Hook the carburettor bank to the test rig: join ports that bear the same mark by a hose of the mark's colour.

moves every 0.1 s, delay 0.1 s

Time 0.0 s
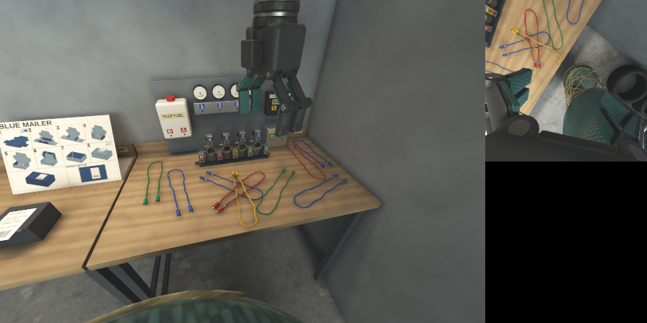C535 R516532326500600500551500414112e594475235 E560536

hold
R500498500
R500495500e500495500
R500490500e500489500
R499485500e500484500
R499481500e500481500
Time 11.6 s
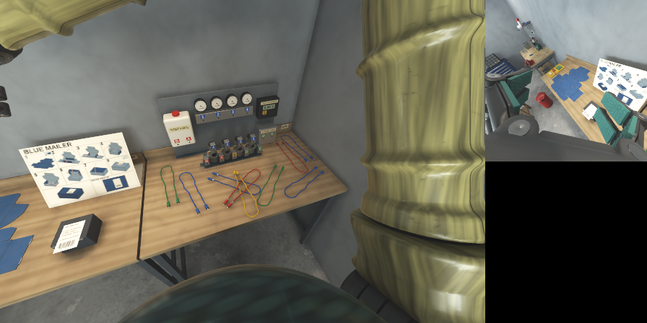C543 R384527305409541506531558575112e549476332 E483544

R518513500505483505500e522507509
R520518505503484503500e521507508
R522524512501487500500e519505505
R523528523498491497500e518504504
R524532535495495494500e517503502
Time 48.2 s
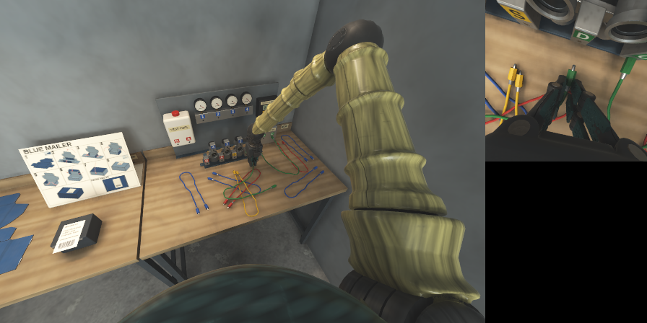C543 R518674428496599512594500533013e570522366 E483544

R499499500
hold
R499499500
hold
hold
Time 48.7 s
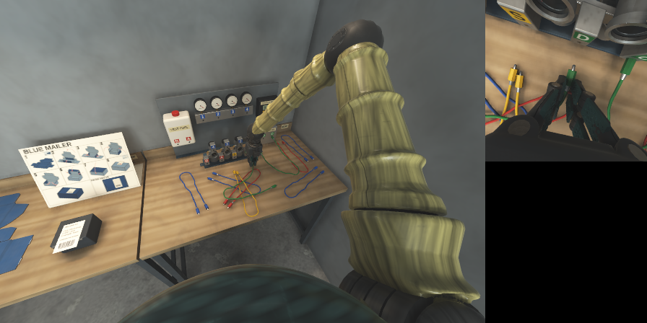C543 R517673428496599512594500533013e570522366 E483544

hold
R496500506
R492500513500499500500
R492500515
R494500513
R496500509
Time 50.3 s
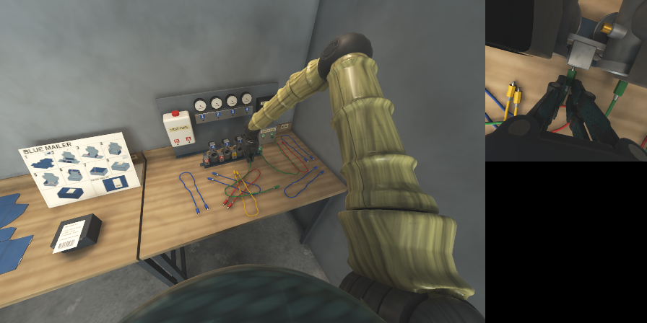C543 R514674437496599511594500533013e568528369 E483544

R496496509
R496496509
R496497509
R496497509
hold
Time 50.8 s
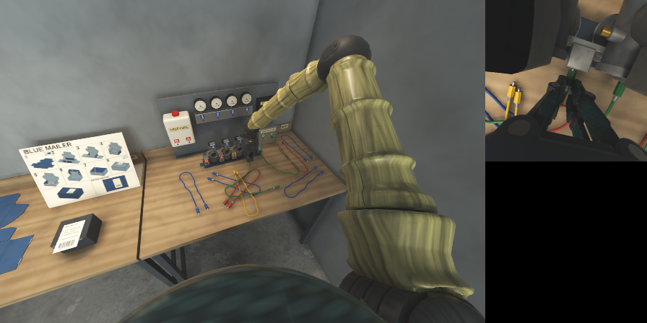C543 R513673438497600509594500534013e568529369 E483544

hold
hold
R495496510
R494496512
hold
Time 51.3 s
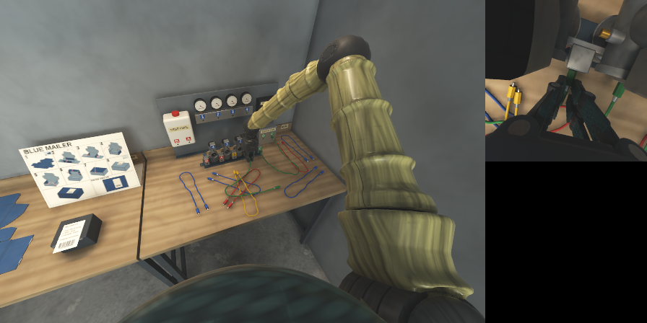C543 R513673438497600509594500533013e568529370 E483544

R495496511504500502500
hold
hold
hold
R498497503502500501500e503498499
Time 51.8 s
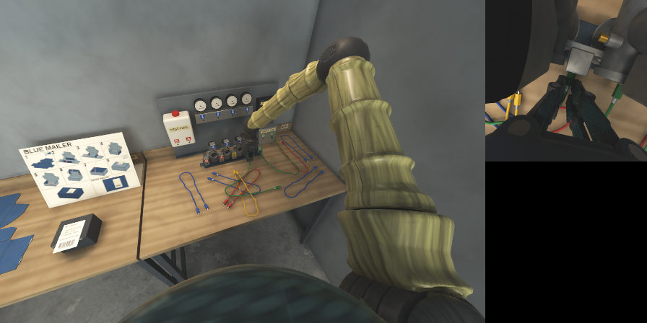C543 R513673439497600509594500533013e568530370 E483544

R500498499501500500500e504498499
R500499498e502497499
Re500498499
hold
hold
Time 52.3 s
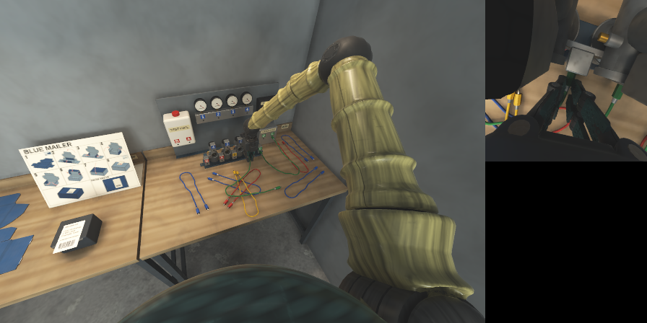C543 R513674438497600509594500533013e569529369 E483544

R499499499500500500513
R499499500
R499499500501500500500
hold
hold
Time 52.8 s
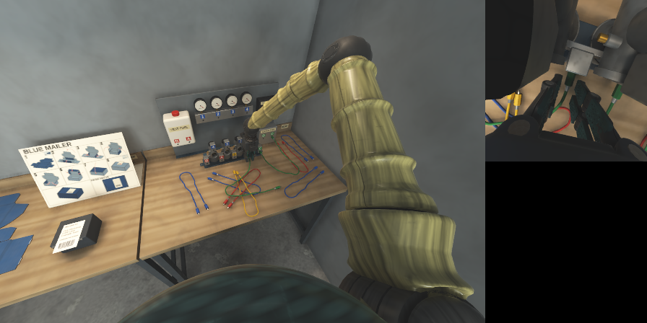C543 R513673438497599510594500533026e569529369 E483544

hold
hold
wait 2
R500486498500500500528
R501472495
R504457488500501500500
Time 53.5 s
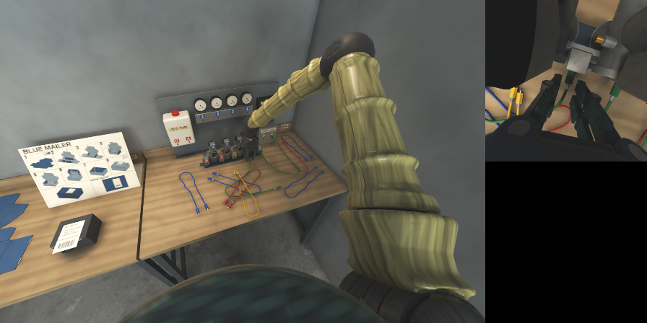C544 R513669438497599510594500533034e569527368 E483544

R507451480500504500500e515460479
R510453474500512500500
R513462469499520500500
R520474464499527500500
R527485459499532500500
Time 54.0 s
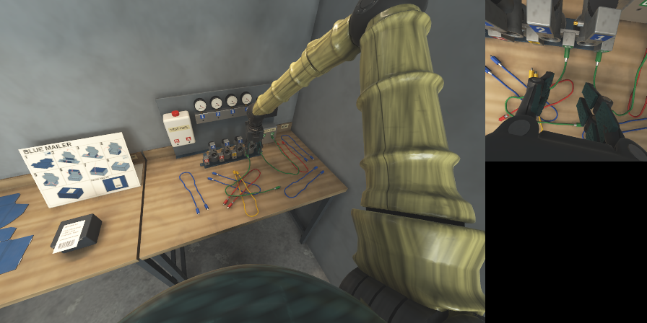C543 R519647425498599511599500511054e574505356 E483544

R533496456499537500500e486466476
R535504456498541500500
R536513457498542500500
R534519460499540500500
R530526464499537500500
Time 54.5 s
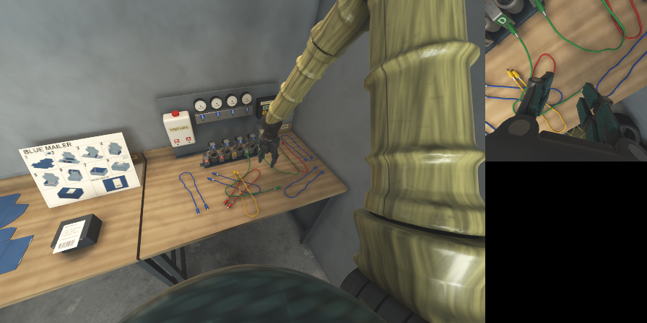C543 R537649402504600508582501442054e564488344 E483544

R525533470499533500500
R518541479499528500500
R511544487499522499500
R506539492500514499500
R503529496500506500500
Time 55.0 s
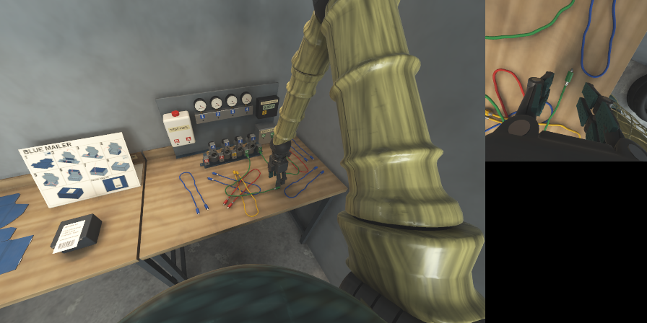C544 R548669389508600504541500409054e550495350 E483544

R501515497500501500500
R500505499
hold
hold
hold
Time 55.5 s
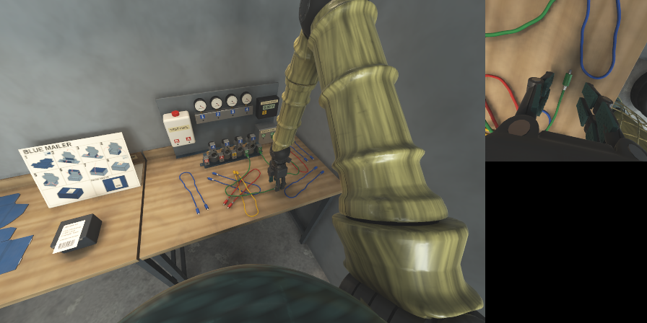C543 R549675389508600504538500408054e546501355 E483544

hold
R501500499
hold
R500499499
hold
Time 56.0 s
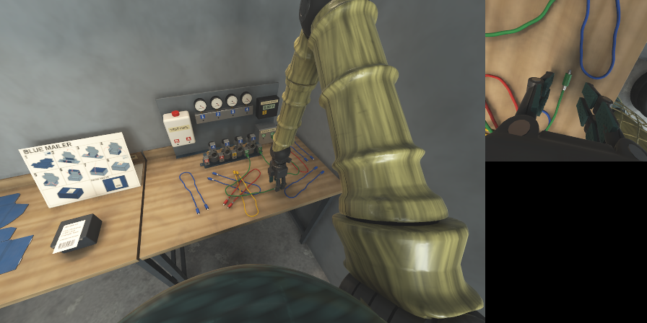C543 R549675389508600504538500408054e546501355 E483544

hold
hold
R497503500500501500474
R494507499500502500500
R493509499
R493509499500501500500
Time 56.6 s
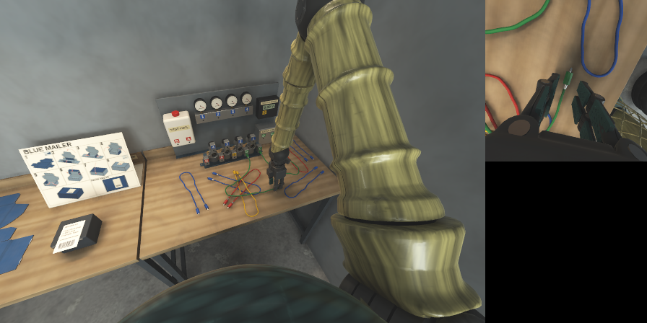C543 R547677388508600503537500407027e545503355 E483544

R496512499500501500500
R499514500
R500513500
R500509500
R500504499
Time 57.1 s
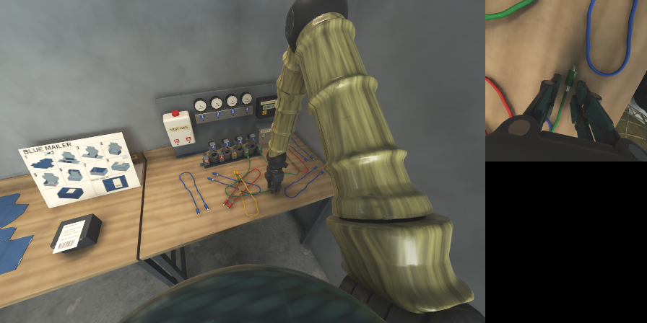C543 R546684388508600503536500407028e541508358 E483544

R500501499
hold
hold
R500501499500500500472
hold
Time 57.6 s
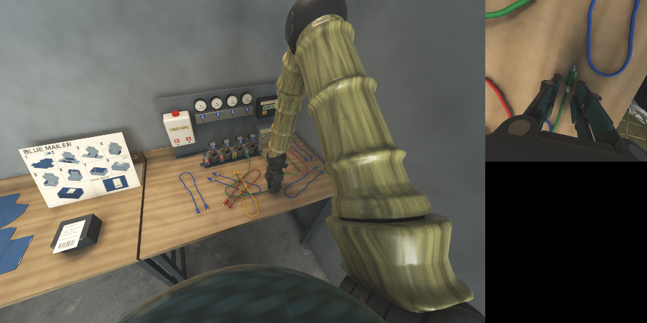C543 R546684388508600503536500407028e542509359 E483544

hold
hold
hold
hold
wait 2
R500487500e507488493
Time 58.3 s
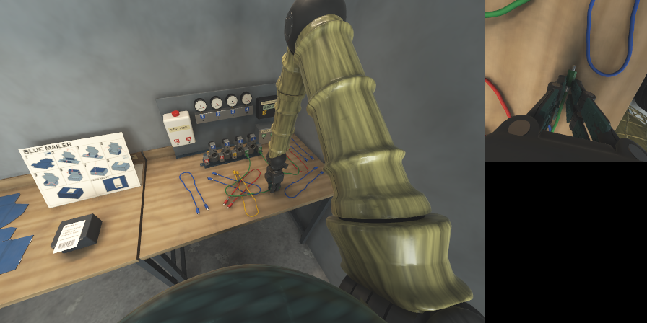C543 R546684388508600503536500407012e541509359 E483544

R500470501500499500500e512475485
R500453504500493500500e519462477
R501443508500487500500e527457471
R503441516500483499500e536460470
R504444526500481499500
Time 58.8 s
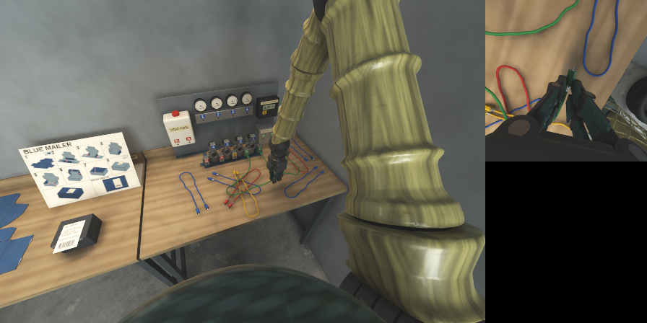C543 R547662391507600505548501412013e549494350 E483544

R506448535500478499500
R507452541500476499500
R507456546500474500500
R507460550500473500500e553508496
R507466553501473500500e547516503
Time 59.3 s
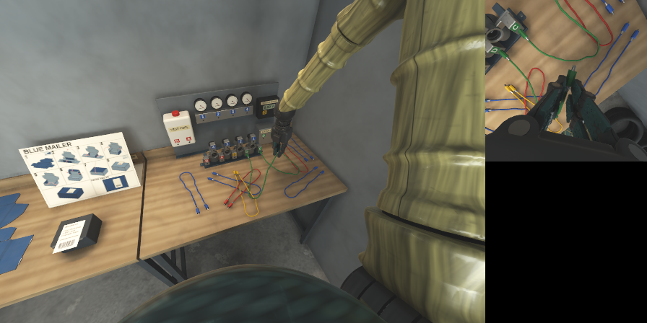C543 R550635412506600508582500442013e575484339 E483544

R504472556501473500500e537522510
R500481558501473499500e527530518
R498492558501474499500
R496505554501477500500
R495516549502479501500
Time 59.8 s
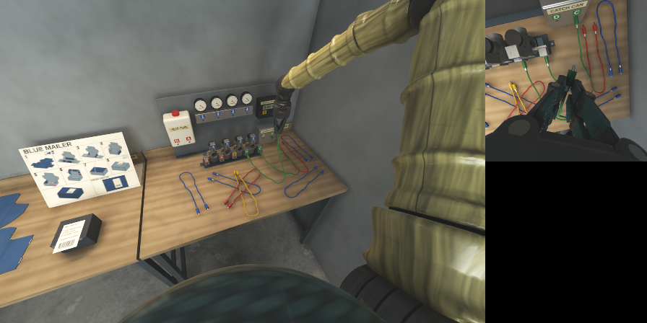C543 R551624443502599510599499489013e593498346 E483544

R494530540502481501500
R493541532502482500500e498546528
R493553524502482500500
R494560518501483500500
R495563513501488500500
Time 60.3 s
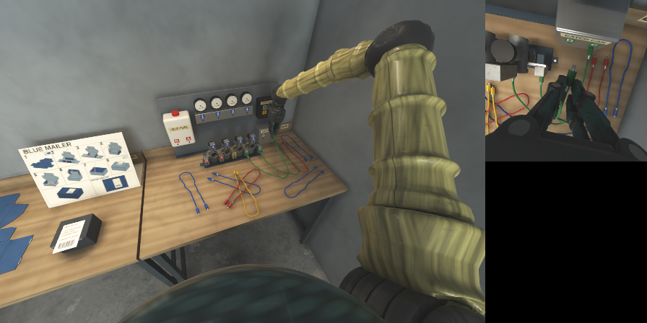C543 R548645462497599511597500524013e593522361 E483544

R494560510501494501500
R494549507501497501500e492536514
R495535504501499500500e494526509
R497519501
R497507499
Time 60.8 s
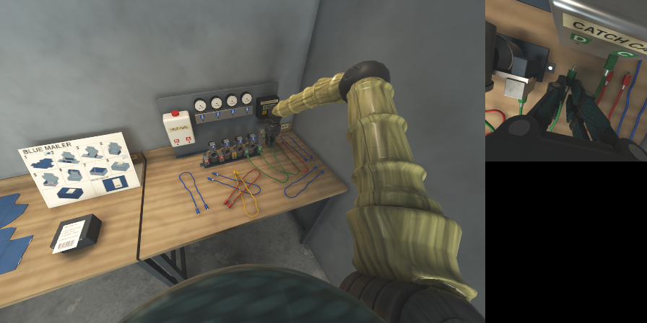C544 R547670467496599511594500533013e588542370 E483544

hold
hold
hold
hold
R496499506
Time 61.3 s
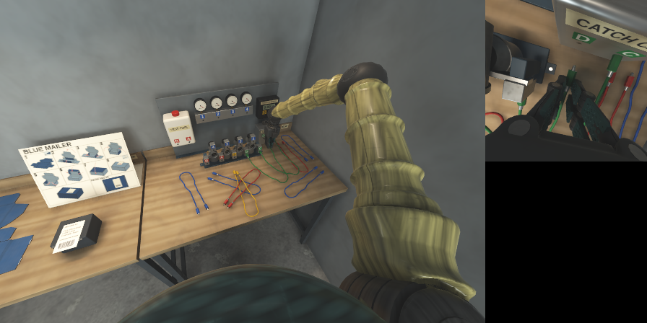C543 R546671467496599511594500533013e587543370 E483544

R492499512
R491500513
R494500512
R496499511
R497499508
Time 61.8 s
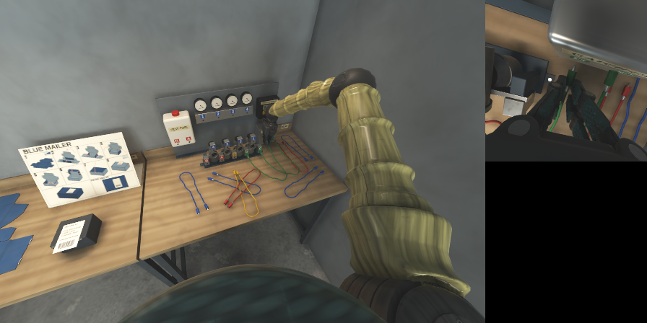C543 R543671473496599511594500533013e583547372 E483544

R497499506
R497499505
R498500504
hold
hold
R498498506
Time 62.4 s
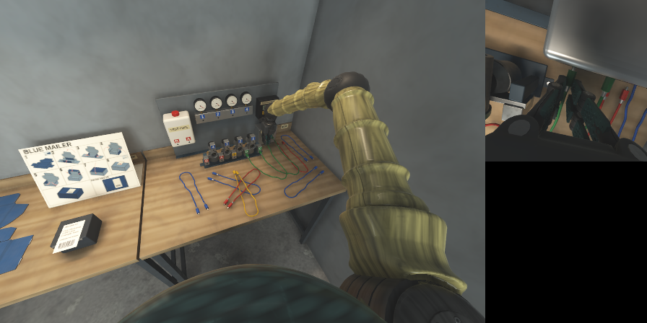C543 R542671475496599511594500533013e581550374 E483544

R497496508
R496496510
R496496511
hold
hold
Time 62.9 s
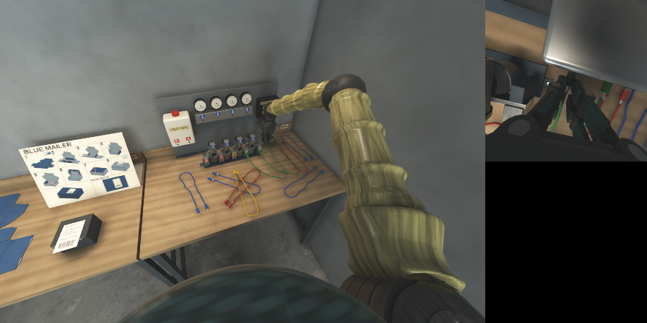C543 R542670476497600508594500533013e579552375 E483544

hold
R496496511505501501500
R495496512
hold
hold
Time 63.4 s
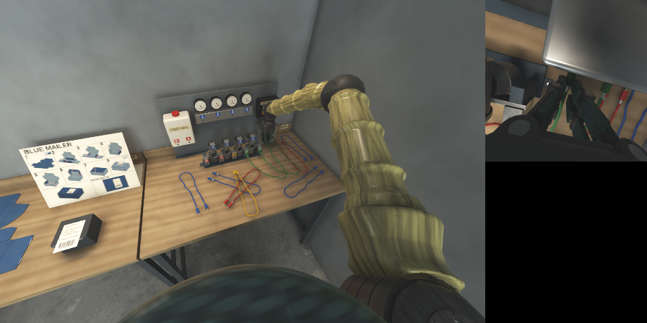C543 R542670477497600509594500533013e579552375 E483544

R495494513
R495492513505500502500
R495492513
hold
hold
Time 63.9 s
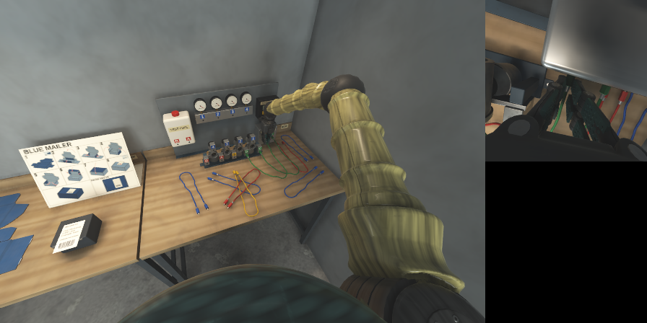C543 R542670477497600508594500533013e579552374 E483544

hold
R494495513
R494497515
R494497514
hold
hold
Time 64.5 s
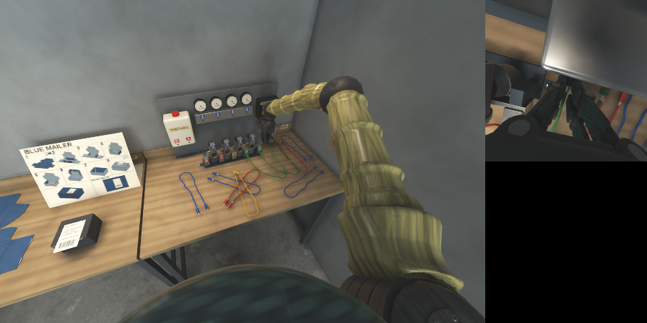C543 R541670478497600509594500533013e578553375 E483544

R497498506504500501500
R500498500503500501500
R500498498
R499498499501500500500
hold
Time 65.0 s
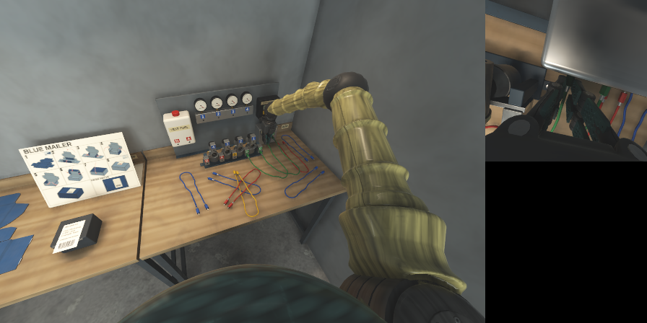C544 R542670476496599511594500533013e580550373 E483544

R499498499
R500498499500500500513
R500498499501500500500
R499499500502500501500
hold
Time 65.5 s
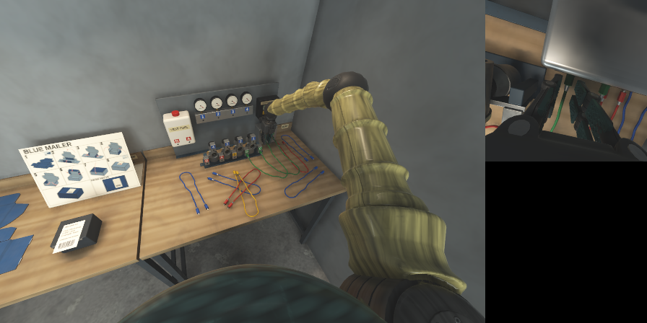C543 R542670477496599512594500533026e580550373 E483544

R498500500
hold
hold
R500484497500500500528e506490497
R501467495e510477493
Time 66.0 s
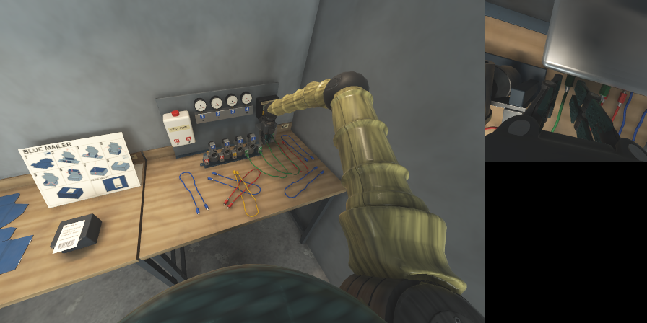C544 R542670476496599512594500533026e580550373 E483544

R503449492500498500500e514465488
R503439488500495499500e518460484
R504437484500489499500
R506443480499484500500
R510456471499482500500
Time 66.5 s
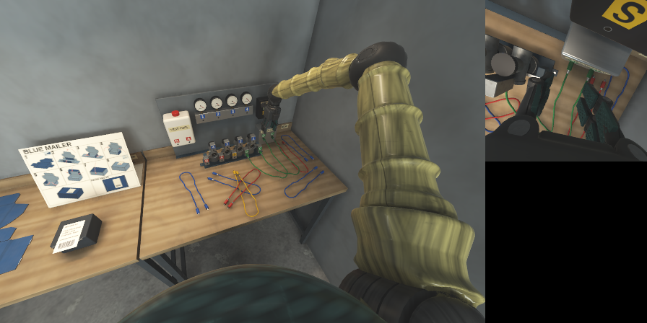C543 R544641471495599513590499544054e589532366 E483544

R513469461499480500500
R515483450499478499500e545481472
R513493444499475499500
R504502442498473499500
R492507443498472499500
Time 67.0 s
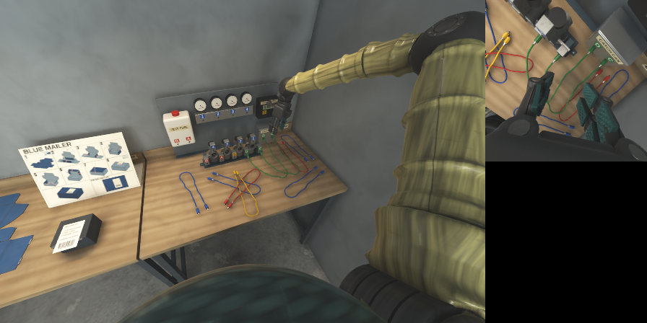C543 R550629446491599510564498576054e611518351 E483544

R476510445499470499500e519500489
R464512447499467499500
R457514449498465499500
R452515452498464499500e489504509
R450516454499465499500e485505512
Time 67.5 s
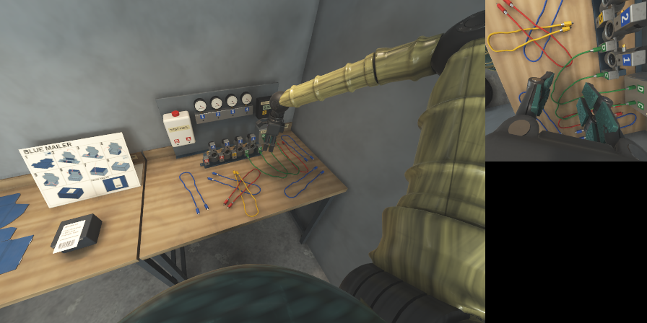C543 R534635417490599503509498600054e618516346 E483544

R450516454499465500500e480504514
R450515453499466500500e475503515
R451515454500467500500e471504516
R451517454500468500500e467505518
R452520455500471500500e462506519
